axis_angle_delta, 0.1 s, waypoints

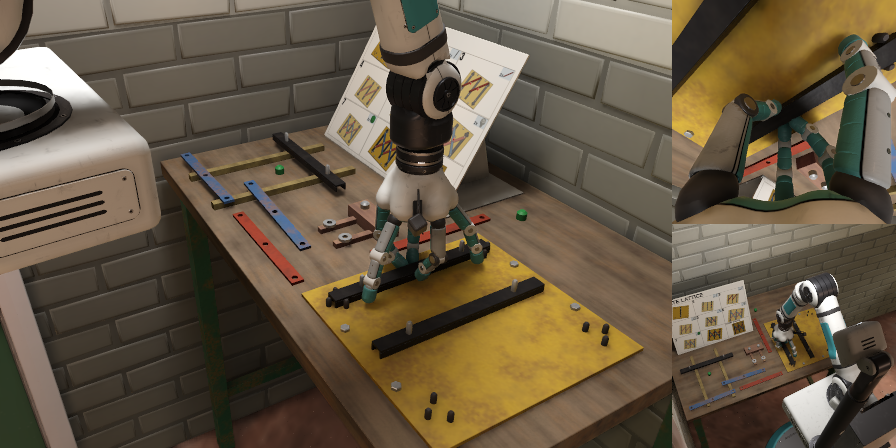R 524 -15 22, -1 -3 -100, 9 100 -3, 16, tips 0 -19 147, 90 -29 145, 8 12 146, -8 12 146, -89 -29 145. Base. Camera 40 -538 512, 48 71 -52, 83 -56 0

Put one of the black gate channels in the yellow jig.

position: 0.0 0.0 0.0; gripper: 0.2; thumb: 0.0 -0.1 0.0; index: 0.1 0.0 0.0; middle: 0.0 0.0 -0.1; ring: 0.0 0.0 -0.1; little: 0.0 0.0 0.0
base: -0.1 0.1 0.0
